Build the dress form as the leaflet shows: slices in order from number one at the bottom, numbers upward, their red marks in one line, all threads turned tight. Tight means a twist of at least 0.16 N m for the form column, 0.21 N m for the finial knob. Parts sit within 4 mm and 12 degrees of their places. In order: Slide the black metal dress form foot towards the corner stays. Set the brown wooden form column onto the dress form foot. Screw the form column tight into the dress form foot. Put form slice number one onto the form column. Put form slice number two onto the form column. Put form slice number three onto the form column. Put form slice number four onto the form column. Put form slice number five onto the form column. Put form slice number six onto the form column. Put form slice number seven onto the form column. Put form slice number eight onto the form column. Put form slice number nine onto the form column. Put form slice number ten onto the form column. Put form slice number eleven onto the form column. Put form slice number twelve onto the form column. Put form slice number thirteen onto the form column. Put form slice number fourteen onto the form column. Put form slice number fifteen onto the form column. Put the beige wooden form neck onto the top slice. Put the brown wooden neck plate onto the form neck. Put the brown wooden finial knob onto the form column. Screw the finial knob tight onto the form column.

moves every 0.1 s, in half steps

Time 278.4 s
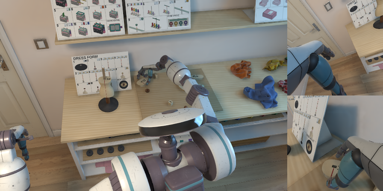C547 R501829600460582459430502572051t521509653i521607655m509554593e587771503 L355763409500600500538500407119t522514652i530370654m506370654e384791311

R494518498t500504500i500496500
R498506499t500504500i500495500
Rt500504500i500495500
Rt500504500i500495500
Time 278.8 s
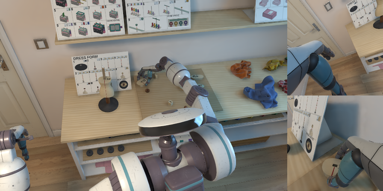C547 R501831600460582460431502572044t521513653i521602655m509554593e586773502 L355763409500600500538500407119t522514652i530370654m506370654e384791311

Rt500504500i500495500
Rt500504500i500495500
Rt500501500i500498500
Rt500507499i501493499m500500498
Rt501514499i502487499m500499496
Rt501517498i502484498
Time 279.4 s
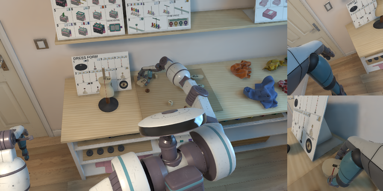C547 R501831600460582460431502572040t521516653i522598655m509554592e586773503 L355763409500600500538500407119t522514652i530370654m506370654e384791311

Rt501518498i502483498m500500496
Rm500500496
Rm500500496
R500498500m500500496
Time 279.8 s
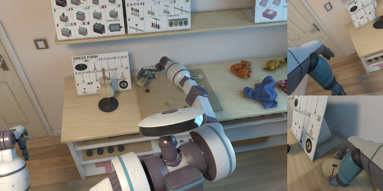C547 R501831600460582460431502572038t521517653i522597655m509553586e586773502 L355763409500600500538500407119t522514652i530370654m506370654e384791311

R500496500
R499496502m500500496
R500494500
R500490500m500501497
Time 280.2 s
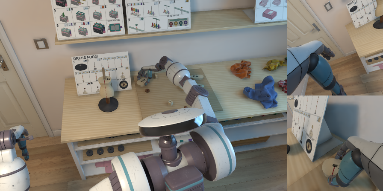C547 R500830600460582460431501572038t521517653i522597655m509554581e587772503 L355763409500600500538500407119t522514652i530370654m506370654e384791311

R499462497
R498430493500502500500
R494416473500506500500m500501498e580472502
R490426448500508500500
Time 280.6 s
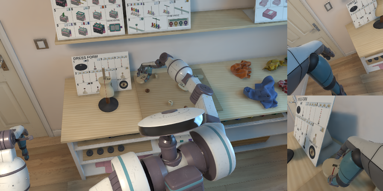C547 R500818598460582460432502573039t521517653i522597655m509555579e596769503 L355763409500600500538500407119t522514652i530370654m506370654e384791311

R486436428500512500500
R479440411500514500500
R474442394499516502500
R473440385497520501500e594464479
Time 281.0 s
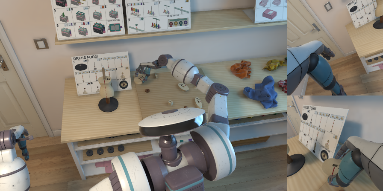C547 R496805580456583465440502580039t521517653i522597655m509555578e618764499 L355763409500600500538500407119t522514652i530370654m506370654e385791311

R474436384497522501500e580456481
R469430386499522502500e560458484
R464424395499524502500e537460491
R458418406497524501500e515458501
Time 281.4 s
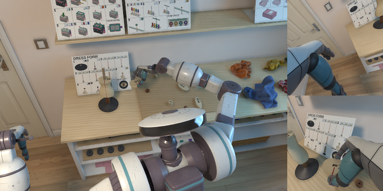C547 R490793559451583472452501588039t521517653i522597655m509555578e632755496 L355763409500600500538500407119t522514652i530370654m506370654e384791311

R452408418497524501500
R445400433498524499500
R441390449498524499500t502518498i501483498
R440386465498522499500e438446528
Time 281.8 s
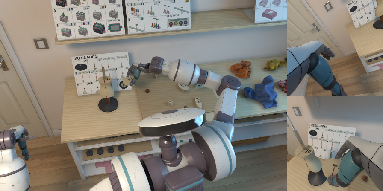C547 R480773543446582481470502595039t521517653i522597655m509555578e627747499 L355763409500600500538500407119t522514652i530370654m506370654e384791311

R437384479498520499500e425438529
R435382493499520497500e415434528
R437388500501518498500e416436523
R444398502500512500500e425438515
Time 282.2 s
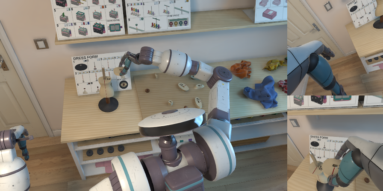C547 R465746540444582490486503599039t521517653i521597654m509555578e611734505 L355763409500600500538500407119t522514652i530370654m506370654e384791311

R457422502500508500500
R476456502
hold
hold
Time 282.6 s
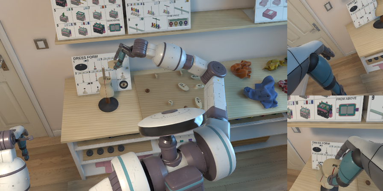C547 R459736540444582492489503599039t522517653i521597654m509555578e603728506 L355763409500600500538500407119t522514652i530370654m506370654e385791310

R502500501
R494500500
R466500501
R438502502
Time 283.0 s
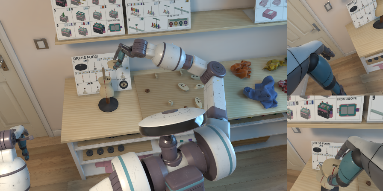C547 R459736541444582492489503599039t522517653i521597654m509555578e600728506 L356763409500600500538500407119t522514652i530370654m506370654e385791311

R423502504502502501500
R425504504e433492505
R440504503e444492502
R460508501e460498501
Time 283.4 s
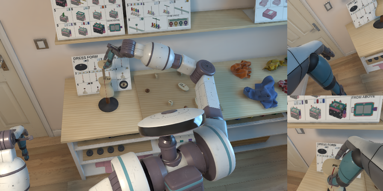C547 R443737542444582492490503599039t522517653i521597654m509555578e586727507 L355763409500600500538500407119t522514652i530370654m506370654e384791311

R478512501
R493524502
R497526501
R498528499
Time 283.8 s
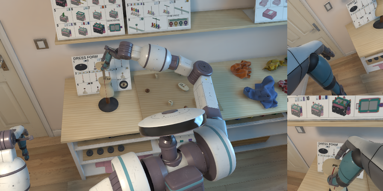C547 R439740542444582493490502599039t522517653i521597654m509555578e584729508 L355763409500600500538500407119t522514652i530370654m506370654e384791311

R498530499
R500532500
R502548501e508520501
R503568499e508530501
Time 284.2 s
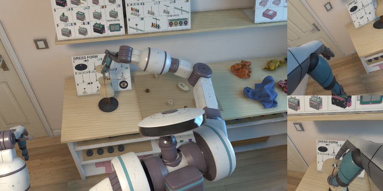C547 R439748542444582493490502599039t522517653i521597654m509555578e585733508 L355763409500600500538500407119t522514652i530370654m506370654e384791311

R500586500e513542500
R500590500e511546499
R500574500e509538499
R501544498
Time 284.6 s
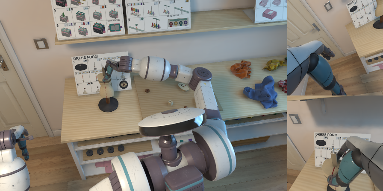C547 R439765542444582493490502599039t522517653i521598655m509555578e586742508 L355763409500600500538500407119t522514652i530370654m506370654e384791311

R501518498
hold
hold
Rt500516498
R500502500t500508499i501492499
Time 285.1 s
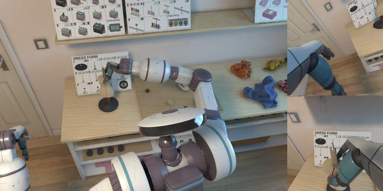C547 R439768542443582493490502599039t522517653i521598655m509555578e587743508 L355763409500600500538500407119t522514652i530370654m506370654e385791311

Rt501500500i500501500
R500500500t500499500
R504494501
R523474501t500499500i500501500
